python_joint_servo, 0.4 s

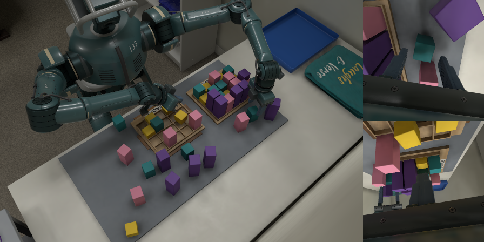R joints 119 17 -107 113 -57 30 -18, 326 131 149, -7 68 -73, -98 -17 -5, 0. L joints 122 60 -124 88 -74 85 -78, 483 391 97, 0 -1 -100, 98 -19 0, 57. Torso joints 247. Base. Camera 900 -227 1075, -45 29 -85, 53 85 1
right.servo_j([2.070, 0.289, -1.868, 1.976, -0.996, 0.522, -0.322])
right.gripper.move(0.000)
left.servo_j([2.133, 1.049, -2.161, 1.534, -1.292, 1.488, -1.365])
left.gripper.move(0.057)
torso.move(0.247)
base.move(0.000, 0.000, 0.000)

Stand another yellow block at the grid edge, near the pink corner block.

right.servo_j([1.999, 0.270, -1.813, 1.914, -0.992, 0.652, -0.516])
left.servo_j([2.134, 1.050, -2.161, 1.535, -1.292, 1.488, -1.365])
